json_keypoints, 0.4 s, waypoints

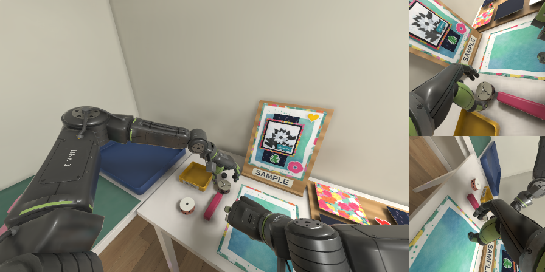R 343 41 75, 49 -3 -87, 7 100 0, 42, tips 15 18 125, 24 75 126, 6 75 125, -10 41 66, -21 39 59. L 482 149 59, 1 0 -100, -65 76 -1, 67, tips 15 -6 124, 24 -87 125, 6 -87 125, -10 -40 66, -22 -39 60. Base. Camera 102 43 495, 76 40 -51, 47 -88 0
{"right": {"points": [283.9, 45.0, 179.4, 340.5, 9.8, 74.9, 345.0, 72.0, 75.0], "thumb": [15.3, 18.0, 124.5], "index": [23.9, 75.2, 125.5], "middle": [6.2, 75.4, 125.1], "ring": [-10.0, 40.7, 65.7], "little": [-21.2, 39.4, 59.4]}, "left": {"points": [480.7, 149.7, 178.7, 454.1, 182.2, 58.2, 510.6, 116.4, 59.2], "thumb": [14.7, -5.6, 124.0], "index": [24.2, -87.3, 125.2], "middle": [5.9, -87.3, 124.8], "ring": [-9.9, -39.8, 65.8], "little": [-21.6, -38.7, 59.6]}, "base": [0.0, 0.0, 0.000]}

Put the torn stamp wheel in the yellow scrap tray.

{"right": {"points": [283.5, 44.7, 179.3, 339.9, 9.5, 74.6, 344.4, 72.1, 74.8], "thumb": [14.6, 17.7, 124.7], "index": [23.9, 76.0, 125.7], "middle": [6.1, 75.5, 125.1], "ring": [-10.0, 40.6, 65.3], "little": [-20.9, 39.4, 59.3]}, "left": {"points": [480.8, 150.2, 156.3, 456.5, 180.0, 35.9, 508.4, 119.9, 36.8], "thumb": [15.7, -12.6, 124.0], "index": [23.2, -84.3, 125.2], "middle": [5.9, -84.3, 124.8], "ring": [-9.9, -39.7, 65.7], "little": [-20.6, -38.7, 58.6]}, "base": [-0.2, -0.1, 0.000]}
